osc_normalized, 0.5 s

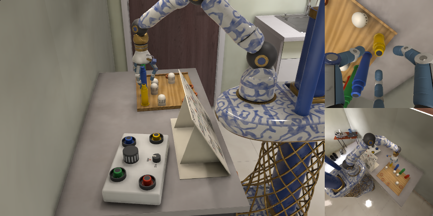R 523 -255 950, 0 0 -100, 99 11 0, 64, tips 0 -40 146, 35 20 147, -35 20 146. Base. Camera 494 1039 1552, -4 -86 -51, -100 6 -3

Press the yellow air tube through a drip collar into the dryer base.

[0.002, 0.002, -0.185, 0.000, 0.000, 0.000, 0.24, 0.000, 0.026, 0.000, -0.029, -0.021, 0.000, 0.024, -0.010, 0.000, 0.000, 0.000, 0.000]
